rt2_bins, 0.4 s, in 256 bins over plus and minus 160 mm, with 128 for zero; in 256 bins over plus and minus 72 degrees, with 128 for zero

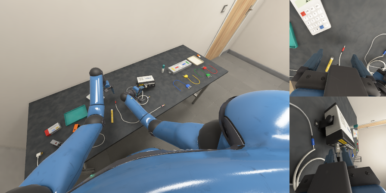R 652 -166 82, 53 -72 -46, 18 -43 89, 28. L 652 134 123, 0 0 -100, 14 -99 0, 94. Camera 99 -21 771, 55 -17 -82, -30 -95 0

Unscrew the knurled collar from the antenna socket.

0 129 128 128 206 127 105 180 128 128 128 128 128 128 0
